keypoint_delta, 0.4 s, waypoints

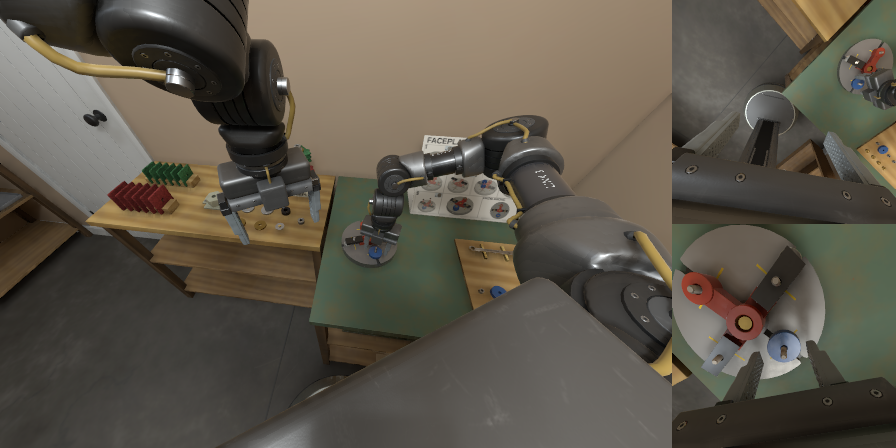R 134 615 427, 0 100 0, 92 0 -40, 57. L -93 285 246, 0 100 0, 92 0 40, 110. Base. Camera 674, 0 76 65, 100 0 0

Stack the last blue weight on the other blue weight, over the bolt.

R540460491500500499500500497 L499499500 B500500501
